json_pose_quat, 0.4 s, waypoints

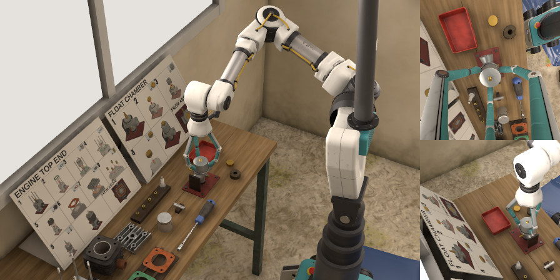R 523 12 104, 0 0 -100, -61 79 0, 53, tips 0 -32 199, 28 17 199, -28 17 200. Camera -106 1427 1544, 29 -70 -65, -93 -38 -1
{"arm": {"position": [0.523, 0.012, 0.104], "rotation": [0.001, 0.323, -0.946, 0.001], "gripper": 0.053, "thumb": [0.000, -0.032, 0.199], "index": [0.028, 0.017, 0.199], "middle": [-0.028, 0.017, 0.200]}}

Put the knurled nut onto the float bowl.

{"arm": {"position": [0.515, -0.003, 0.145], "rotation": [0.000, 0.335, -0.942, 0.000], "gripper": 0.079, "thumb": [0.000, -0.045, 0.200], "index": [0.040, 0.023, 0.199], "middle": [-0.040, 0.023, 0.199]}}
